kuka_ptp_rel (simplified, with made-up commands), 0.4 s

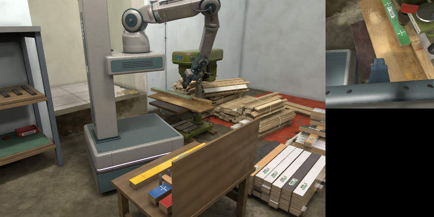R joints 38 74 35 115 -5 16 -109, 434 95 464, -11 61 -78, 99 7 -8, 0. Torso joints 309. Base. Camera -356 -1255 831, 39 86 -33, 91 -42 -1

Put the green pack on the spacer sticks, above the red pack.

PTP_REL {A1 -21.38, A2 -6.08, A3 -11.29, A4 10.98, A5 3.39, A6 -17.36, A7 10.16}
